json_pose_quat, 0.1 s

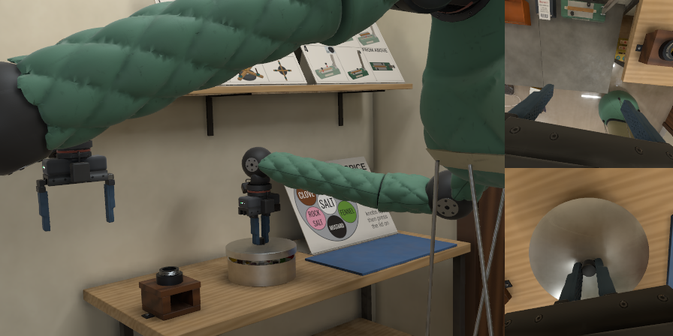R 846 24 925, 0 0 -100, 13 -99 0, 21. L 630 562 1084, 0 0 -100, 0 -100 0, 110. Base. Camera -499 846 1295, 85 -51 -11, -52 -86 -4
{"right": {"position": [0.846, 0.024, 0.925], "rotation": [0.002, -0.998, -0.064, 0.000], "gripper": 0.021}, "left": {"position": [0.630, 0.562, 1.084], "rotation": [0.001, 1.000, 0.000, -0.001], "gripper": 0.110}, "base": [0.000, 0.000, 0.000]}

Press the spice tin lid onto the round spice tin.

{"right": {"position": [0.845, 0.024, 0.920], "gripper": 0.000}, "left": {"position": [0.630, 0.563, 1.084]}}
